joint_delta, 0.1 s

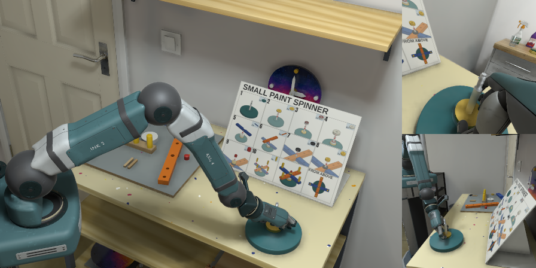R joints 3 57 98 -18 39, 703 3 35, 24 37 -90, 84 -54 0, 29, tips 17 17 107, 16 77 108, 6 45 63. Torso joints 741. Camera 171 -995 1135, 23 78 -57, 96 -27 2

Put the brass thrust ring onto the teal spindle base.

R500500500500500505t499496503i499503503m500499503
